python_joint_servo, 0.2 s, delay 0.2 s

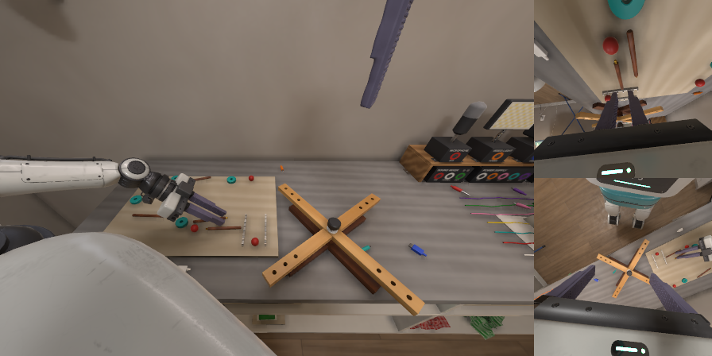R joints 149 1 -110 62 150 -105 58, 372 7 474, 0 0 -100, 0 100 0, 128. L joints 75 111 -103 118 132 -39 -77, 339 371 73, 43 -56 -71, 79 61 0, 24. Torso joints 350. Base. Head 36 40. Camera 139 49 528, 62 44 -64, 58 -81 0
right.servo_j([2.605, 0.026, -1.916, 1.091, 2.611, -1.835, 1.020])
right.gripper.move(0.128)
left.servo_j([1.302, 1.933, -1.802, 2.065, 2.302, -0.676, -1.351])
left.gripper.move(0.024)
torso.move(0.350)
base.move(0.000, 0.000, 0.000)
head.move(0.620, 0.700)

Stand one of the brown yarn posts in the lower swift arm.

left.servo_j([1.296, 1.923, -1.801, 2.069, 2.292, -0.665, -1.341])
